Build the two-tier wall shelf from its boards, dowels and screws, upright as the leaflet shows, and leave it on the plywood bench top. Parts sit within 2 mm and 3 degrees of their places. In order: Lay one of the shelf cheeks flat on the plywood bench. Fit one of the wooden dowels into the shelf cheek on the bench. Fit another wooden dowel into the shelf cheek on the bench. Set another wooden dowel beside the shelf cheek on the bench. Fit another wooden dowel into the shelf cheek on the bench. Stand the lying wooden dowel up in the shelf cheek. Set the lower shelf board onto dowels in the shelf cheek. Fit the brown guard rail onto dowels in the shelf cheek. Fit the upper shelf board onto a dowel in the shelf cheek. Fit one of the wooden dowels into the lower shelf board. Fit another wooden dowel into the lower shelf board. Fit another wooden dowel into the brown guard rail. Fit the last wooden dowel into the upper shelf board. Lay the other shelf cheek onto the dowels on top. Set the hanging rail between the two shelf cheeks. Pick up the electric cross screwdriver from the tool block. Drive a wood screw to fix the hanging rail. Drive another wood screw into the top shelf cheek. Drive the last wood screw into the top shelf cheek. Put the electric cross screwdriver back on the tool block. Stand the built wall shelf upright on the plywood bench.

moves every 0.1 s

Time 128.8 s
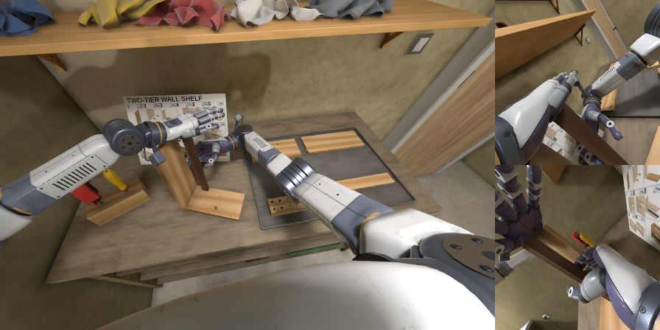C552 R459619344473497404404498528043t515519624i521575625m504580626r488575621l473577610e534602316 L465602355536587533436549441030t555396574i527356597m504347602r482355597l460378587e377580265 E486552

R502501512t500474500i500531498m500524499r500524501l499523494 L500495500502500499500t501500501
R502501515t500468496i500535494m499537494r500534496l499528488e473457516 L500491500
R501500508t500469491i499533486m499542481r500534488l498529480e479467512 L499489500
R500499501t499471485i499528482m500532480r500528485l497526478e492486504 L499488499501500499500t499500500
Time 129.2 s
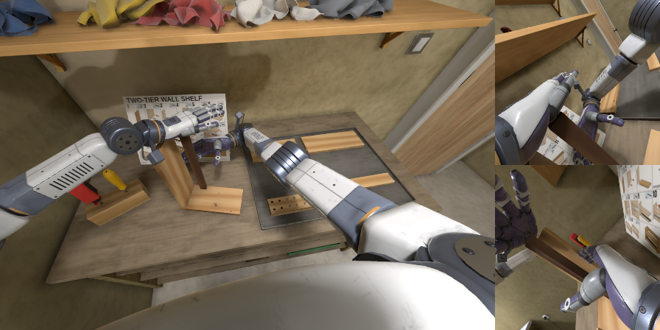C552 R460619348472497404404498528096t515484621i521614619m504618619r487613618l472609599e526590321 L466599355537586534436550442030t556396575i527356597m504347602r482355597l460378587e376579265 E486552

Rt500480485i500516487m500517485 L500491499
Rt499490491m500502497r500509492 L501496500501500499500
Rt500495495m500497502r500504496
Rt500499498
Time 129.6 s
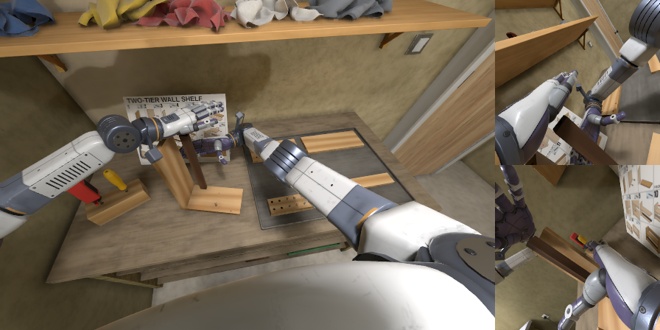C552 R460619348473497404404498527096t514465608i521630607m504633606r487629606l470623586e526590321 L465597355538586535437552443030t555396575i527356597m504347602r482355597l460378587e376579265 E486552

Rm500498501
R501500500e505506499 L500498499
R507500501500502500500e523525493 L500493499
R514500500500503500500e538538486 L499488500
